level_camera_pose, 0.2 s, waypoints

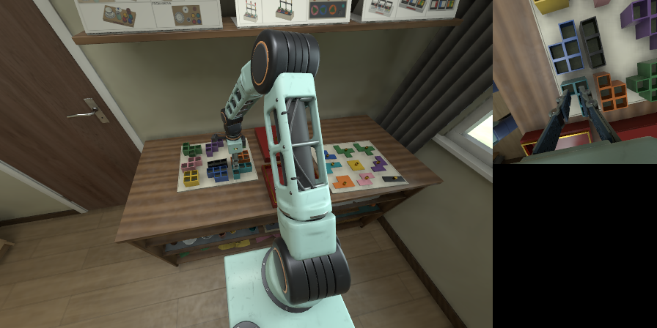R -55 633 535, -1 100 1, -20 -1 98, 22. Base. Camera 733, 0 77 64, 100 0 0
R486658384499600501480499598022 B500500500

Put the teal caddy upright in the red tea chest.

R486662384500600501481499598022
